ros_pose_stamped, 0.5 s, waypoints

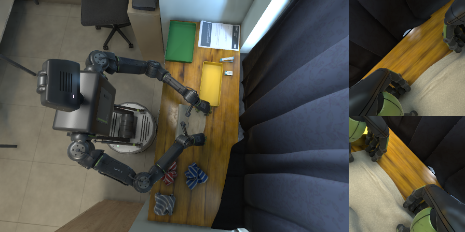R 606 -94 764, 0 2 -100, 97 25 0, 35, tips 16 24 124, 21 74 125, 4 74 124, -13 72 122, -28 74 109. L 630 79 765, 0 -3 -100, -97 24 -1, 41, tips 15 -20 124, 21 -75 125, 4 -77 125, -13 -72 122, -28 -74 109. Base. Camera 467 -190 1922, -2 20 -98, 100 8 0
right_pose: {position: {x: 0.6057, y: -0.0936, z: 0.7643}, orientation: {x: -0.614, y: -0.789, z: -0.005, w: 0.007}}
right_gripper: {position: 0.0347}
right_thumb: {thumb_x: 0.0155, thumb_y: 0.0244, thumb_z: 0.1235}
right_index: {index_x: 0.0208, index_y: 0.0737, index_z: 0.1250}
right_middle: {middle_x: 0.0040, middle_y: 0.0744, middle_z: 0.1244}
right_ring: {ring_x: -0.0127, ring_y: 0.0719, ring_z: 0.1217}
right_little: {little_x: -0.0279, little_y: 0.0737, little_z: 0.1092}
left_pose: {position: {x: 0.6300, y: 0.0790, z: 0.7647}, orientation: {x: 0.617, y: -0.786, z: 0.013, w: 0.009}}
left_gripper: {position: 0.0409}
left_thumb: {thumb_x: 0.0146, thumb_y: -0.0198, thumb_z: 0.1241}
left_index: {index_x: 0.0212, index_y: -0.0747, index_z: 0.1253}
left_middle: {middle_x: 0.0036, middle_y: -0.0767, middle_z: 0.1249}
left_ring: {ring_x: -0.0126, ring_y: -0.0717, ring_z: 0.1216}
left_little: {little_x: -0.0276, little_y: -0.0740, little_z: 0.1094}
base: {forward: 0.0000, left: 0.0000, turn_left: 0.000}

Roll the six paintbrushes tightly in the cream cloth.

right_pose: {position: {x: 0.6013, y: -0.0944, z: 0.7596}, orientation: {x: -0.614, y: -0.789, z: -0.002, w: 0.010}}
right_gripper: {position: 0.0189}
right_thumb: {thumb_x: 0.0161, thumb_y: 0.0337, thumb_z: 0.1222}
right_index: {index_x: 0.0208, index_y: 0.0665, index_z: 0.1245}
right_middle: {middle_x: 0.0041, middle_y: 0.0679, middle_z: 0.1241}
right_ring: {ring_x: -0.0127, ring_y: 0.0661, ring_z: 0.1217}
right_little: {little_x: -0.0270, little_y: 0.0688, little_z: 0.1092}
left_pose: {position: {x: 0.6264, y: 0.0792, z: 0.7600}, orientation: {x: 0.618, y: -0.786, z: 0.010, w: 0.012}}
left_gripper: {position: 0.0190}
left_thumb: {thumb_x: 0.0155, thumb_y: -0.0339, thumb_z: 0.1222}
left_index: {index_x: 0.0212, index_y: -0.0654, index_z: 0.1242}
left_middle: {middle_x: 0.0037, middle_y: -0.0684, middle_z: 0.1246}
left_ring: {ring_x: -0.0126, ring_y: -0.0666, ring_z: 0.1216}
left_little: {little_x: -0.0277, little_y: -0.0683, little_z: 0.1094}
base: {forward: 0.0002, left: 0.0000, turn_left: 0.000}
